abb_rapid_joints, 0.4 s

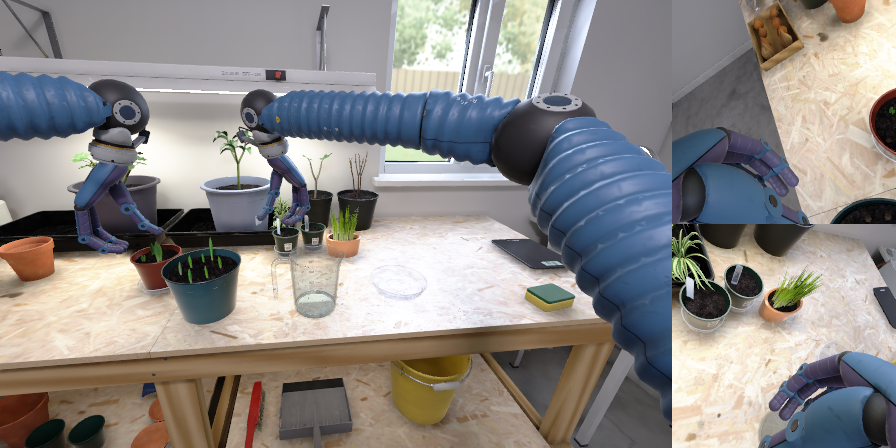R joints 126 13 -103 73 -77 100 -62, 822 50 213, -16 31 -94, 43 -83 -35, 50, tips 15 9 144, 23 73 142, 6 74 142, -11 75 137. L joints 139 47 -116 99 108 -105 154, 723 304 214, 14 -33 -93, 30 -89 36, 50, tips 15 -9 144, 23 -74 142, 6 -74 142, -10 -74 137. Torso joints 225. Camera 165 -9 443, 93 -13 -36, -13 -99 2
T_ROB_R: MoveAbsJ [126.1,12.9,-103.2,72.7,-77.5,99.6,-61.6], vmax, fine, tool0;
T_ROB_R: g_MoveTo 49.9;
T_ROB_R: Set_thumb [14.9,8.8,144.0];
T_ROB_R: Set_index [23.0,73.3,142.5];
T_ROB_R: Set_middle [6.4,74.2,142.4];
T_ROB_R: Set_ring [-10.5,74.5,137.4];
T_ROB_L: MoveAbsJ [138.8,46.5,-115.5,98.7,108.1,-105.0,154.5], vmax, fine, tool0;
T_ROB_L: g_MoveTo 50.1;
T_ROB_L: Set_thumb [15.1,-9.0,143.9];
T_ROB_L: Set_index [22.9,-73.9,142.2];
T_ROB_L: Set_middle [5.9,-74.2,142.1];
T_ROB_L: Set_ring [-10.3,-74.3,137.5];
Set_torso [224.8];

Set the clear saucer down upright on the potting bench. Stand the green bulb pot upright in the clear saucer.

T_ROB_R: MoveAbsJ [124.5,7.9,-103.1,70.0,-76.3,98.0,-59.2], vmax, fine, tool0;
T_ROB_R: g_MoveTo 50.5;
T_ROB_R: Set_index [22.7,72.7,142.3];
T_ROB_R: Set_ring [-10.5,74.7,137.4];
T_ROB_L: MoveAbsJ [136.9,46.4,-116.1,99.0,110.1,-103.2,162.2], vmax, fine, tool0;
T_ROB_L: Set_thumb [14.9,-8.3,143.6];
T_ROB_L: Set_index [22.9,-74.4,142.2];
T_ROB_L: Set_middle [5.9,-74.6,142.1];
T_ROB_L: Set_ring [-10.3,-74.1,137.4];
Set_torso [225.6];
